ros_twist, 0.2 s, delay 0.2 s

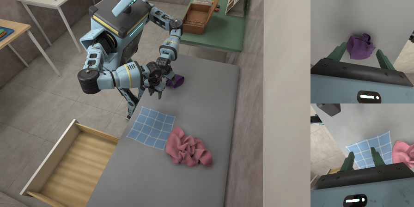R 453 -307 981, 1 0 -100, 100 0 1, 50. L 440 -79 895, 8 31 -95, -96 27 0, 90. Base. Camera 772 -844 1792, -30 49 -82, 88 47 -4

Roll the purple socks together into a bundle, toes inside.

right_twist: {linear: {x: 0.000, y: 0.000, z: 0.000}, angular: {x: 0.00, y: 0.00, z: 0.00}}
right_gripper: {position: 0.050}
left_twist: {linear: {x: 0.000, y: 0.007, z: -0.076}, angular: {x: 0.00, y: 0.00, z: 0.00}}
left_gripper: {position: 0.090}
cmd_vel: {linear: {x: 0.000, y: 0.000}, angular: {z: 0.00}}
